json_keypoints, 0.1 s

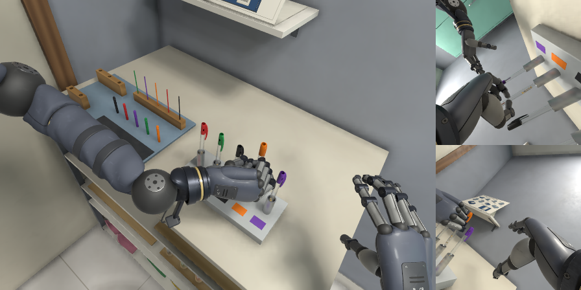R 542 -253 179, 68 60 -42, 31 28 91, 96, tips 15 -12 123, 21 106 124, 4 106 125, -13 107 122, -28 104 102. L 554 -70 149, 99 6 -10, -6 100 0, 0, tips 17 -36 106, 19 -55 108, 7 -45 64, -10 -42 57, -22 -41 52. Base. Camera 214 -182 553, 58 38 -72, 61 -79 8
{"right": {"points": [460.8, -325.7, 229.9, 523.7, -269.5, 126.7, 560.0, -236.7, 231.9], "thumb": [15.0, -12.1, 123.1], "index": [21.1, 105.7, 124.2], "middle": [4.0, 106.4, 125.3], "ring": [-12.5, 106.7, 121.6], "little": [-28.2, 104.4, 102.2]}, "left": {"points": [434.4, -78.1, 161.3, 553.0, -60.5, 149.3, 554.2, -80.4, 149.3], "thumb": [17.3, -35.6, 106.2], "index": [18.6, -55.1, 108.1], "middle": [6.7, -44.6, 64.3], "ring": [-10.3, -41.9, 57.5], "little": [-21.8, -41.2, 52.3]}, "base": [0.0, 0.0, 0.000]}

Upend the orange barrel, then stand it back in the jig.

{"right": {"points": [460.9, -325.8, 229.8, 523.8, -269.7, 126.5, 560.1, -236.8, 231.7], "thumb": [14.9, -12.0, 123.1], "index": [21.1, 105.6, 124.3], "ring": [-12.6, 106.7, 121.6], "little": [-28.2, 104.3, 102.2]}, "left": {"points": [434.6, -78.3, 171.2, 553.1, -60.4, 159.1, 554.4, -80.8, 159.1], "thumb": [18.4, -38.8, 104.8], "index": [19.8, -52.1, 106.7], "middle": [6.7, -44.6, 64.2], "ring": [-10.7, -42.1, 57.3], "little": [-21.4, -41.2, 52.2]}, "base": [-0.2, 0.0, 0.000]}
